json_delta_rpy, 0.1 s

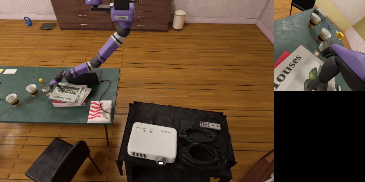R 653 217 857, -4 0 -100, 98 -18 -4, 93, tips 15 -10 122, 21 103 119, 4 105 123, -13 105 119, -28 102 98. Base. Camera -140 1365 2128, 1 -67 -74, -100 -3 1

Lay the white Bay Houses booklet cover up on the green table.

{"arm": {"position": {"x": 0.1, "y": 0.0, "z": -2.0}}}
